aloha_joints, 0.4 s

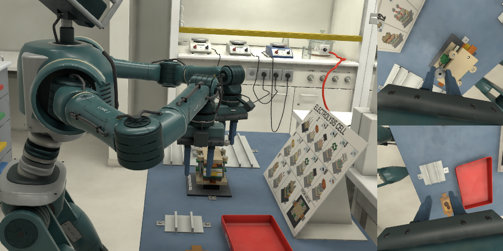R joints 83 66 -74 127 94 -99 -22, 356 -258 171, 0 0 -100, 99 -13 0, 42. L joints 82 16 -76 80 -100 100 168, 503 42 145, -1 0 -100, -96 -26 1, 24. Torso joints 387. Base. Camera 128 -1344 619, 17 94 -29, 99 -16 5
[1.428, 0.278, -1.323, 1.402, -1.737, 1.754, 2.931, 0.22, 1.444, 1.156, -1.290, 2.208, 1.632, -1.734, -0.387, 0.38, 0.387, 0.000, 0.000, 0.000]

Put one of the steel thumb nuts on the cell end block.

[1.422, 0.293, -1.323, 1.419, -1.736, 1.755, 2.939, 0.00, 1.444, 1.156, -1.290, 2.209, 1.633, -1.735, -0.386, 0.38, 0.387, 0.000, 0.000, 0.000]
